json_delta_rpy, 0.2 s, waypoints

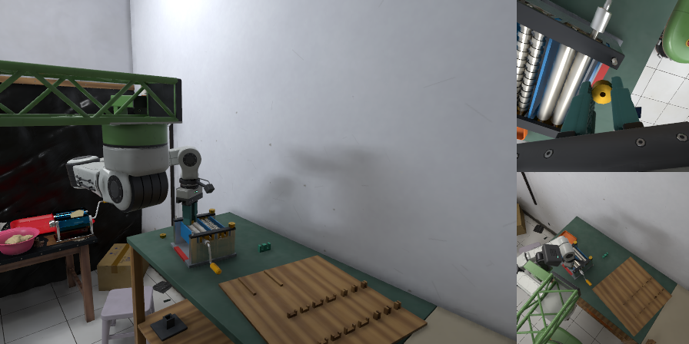R 598 180 164, 1 1 -100, -92 -39 -1, 23. Base. Camera -2 -701 569, 72 67 -21, 69 -73 4

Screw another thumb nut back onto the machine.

{"arm": {"position": {"x": -8.1, "y": -24.6, "z": -7.3}, "rotation": {"roll": -0.6, "pitch": 0.3, "yaw": 13.0}, "grip": 0.00}}
